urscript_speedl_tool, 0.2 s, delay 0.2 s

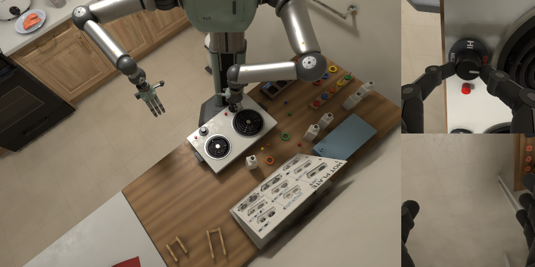R -385 1022 632, 0 100 0, 52 0 -86, 115, tips 0 -67 145, 23 66 147, 0 66 147, -23 66 147. L 30 1100 634, -5 100 1, 62 4 -78, 23, tips 0 21 145, 23 -103 129, 0 -20 147, -23 -103 129. Base. Camera 1204, -12 91 40, 99 13 0

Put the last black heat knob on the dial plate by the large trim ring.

speedl(in_tool([0.000, 0.000, 0.000, 0.00, 0.00, 0.00]), a=5) # right
rq_move(23) # right
set_thumb([0.000, 0.000, 0.000]) # right
set_index([0.000, 0.000, 0.000]) # right
set_middle([0.000, 0.000, 0.000]) # right
set_ring([0.000, 0.000, 0.000]) # right
speedl(in_tool([0.000, 0.000, 0.000, 0.00, 0.00, 0.00]), a=5) # left
rq_move(204) # left
set_thumb([0.000, 0.078, 0.017]) # left
set_index([0.000, 0.000, 0.000]) # left
set_middle([0.000, -0.114, 0.025]) # left
set_ring([0.000, 0.000, 0.000]) # left
set_base([0.000, 0.000, 0.00])
